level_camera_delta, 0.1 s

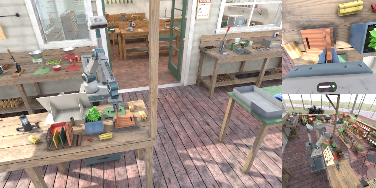R -234 867 1213, 1 100 -1, -98 0 -20, 16. Base. Camera 1034, -1 51 86, 100 3 0

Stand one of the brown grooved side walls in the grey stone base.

R499505501500500500484 B500500500
